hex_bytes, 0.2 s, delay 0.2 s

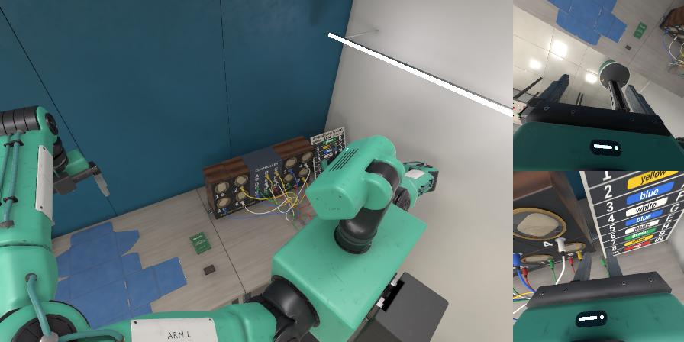R 384 1085 1146, -21 76 61, 95 0 33, 29. L -398 503 398, 0 100 0, 71 0 70, 110. Base. Camera 1283, 1 70 71, 100 -1 0

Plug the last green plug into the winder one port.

69B8089AE800800800BC4800800800800800800000800800800
